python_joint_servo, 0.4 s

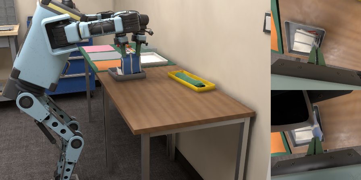R joints 128 23 -97 115 -90 83 -91, 432 -46 936, 13 1 -99, 6 -100 0, 2. L joints 117 2 -85 69 -85 97 71, 519 -40 936, -13 -1 -99, 5 -100 0, 4. Torso joints 390. Base. Camera -54 -1864 1381, 27 90 -34, 96 -30 -1
right.servo_j([2.236, 0.398, -1.688, 2.006, -1.576, 1.455, -1.591])
right.gripper.move(0.002)
left.servo_j([2.048, 0.032, -1.480, 1.207, -1.488, 1.693, 1.234])
left.gripper.move(0.004)
torso.move(0.390)
base.move(0.000, 0.000, 0.000)

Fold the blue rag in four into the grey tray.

right.servo_j([2.229, 0.462, -1.696, 2.044, -1.590, 1.452, -1.616])
left.servo_j([2.044, -0.035, -1.485, 1.129, -1.497, 1.684, 1.221])
left.gripper.move(0.001)
